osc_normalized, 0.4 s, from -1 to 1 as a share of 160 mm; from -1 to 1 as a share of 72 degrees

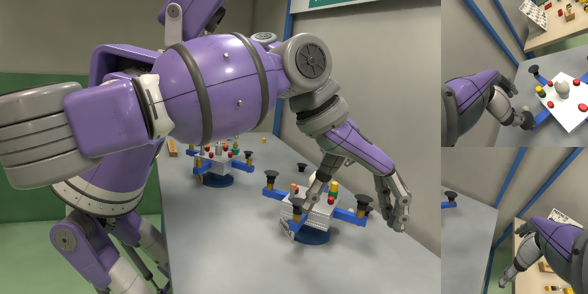R 435 -370 249, 0 0 -100, 100 0 0, 96, tips 15 -12 123, 21 106 124, 4 106 125, -13 107 122. L 528 61 187, 2 -1 -100, -82 58 -2, 48, tips 15 -15 124, 24 -78 126, 7 -79 126, -10 -40 66. Base. Camera 284 -806 468, -9 95 -31, 99 11 6

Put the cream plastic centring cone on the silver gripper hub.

[0.000, 0.000, 0.000, 0.000, 0.000, 0.000, -1.00, 0.000, 0.000, 0.000, 0.000, 0.000, 0.000, 0.000, 0.000, 0.000, 0.000, 0.000, 0.000, 0.000, 0.000, 0.000, 0.000, 0.000, 0.000, -0.01, 0.000, 0.000, 0.000, 0.000, 0.000, 0.000, 0.000, 0.000, 0.000, 0.000, 0.000, 0.000, 0.077, -0.033, -0.017]
